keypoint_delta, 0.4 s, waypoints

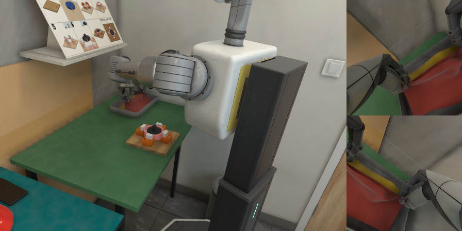R -150 619 1526, 0 100 0, -94 0 35, 0, tips 17 44 134, 26 60 136, 7 60 135, -11 47 60. L -219 619 1346, 0 100 0, 94 0 -35, 0, tips 18 -44 133, 26 -59 135, 6 -57 134, -11 -47 61. Base. Camera 696, 5 46 89, 100 -10 0

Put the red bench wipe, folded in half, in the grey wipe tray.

R492506503495500503503500500t502518493i498490496m500492496r500500500 L492507503500501501500500501t501483493i497509496m499508496r500500500 B500500500
